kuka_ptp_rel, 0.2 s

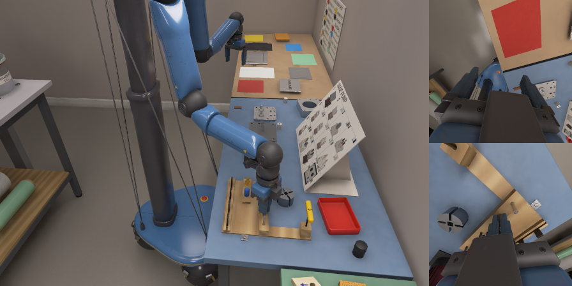R joints 37 8 80 0 -88 0, 401 -455 882, 0 0 -100, -60 -80 0, 7. L joints 62 -1 112 0 -111 0, 239 516 1002, 0 0 -100, 88 -47 0, 94. Torso joints 845. Base. Camera 344 -1159 1650, -11 80 -59, 99 12 -3

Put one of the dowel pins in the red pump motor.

R: PTP_REL {A1 -0.02, A2 -0.43, A3 4.10, A4 0.00, A5 -3.66, A6 0.02}
R: GRIP(0.0)
